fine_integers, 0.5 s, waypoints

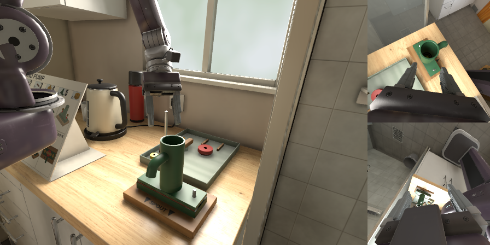R 342 -112 323, 3 43 -90, -80 -53 -28, 94. L 216 418 205, 39 -33 -86, -65 -76 0, 58. Base. Camera 493 44 375, -47 81 -35, 85 52 6
34183,-11158,32342,-24256,12257,2433,9400,21632,41847,20455,26919,-9937,7355,5788,0,0,0

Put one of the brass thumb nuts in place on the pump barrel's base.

34156,-11145,32375,-24264,12266,2426,9400,12761,46478,17233,30807,-781,5879,4088,-1,6,-2
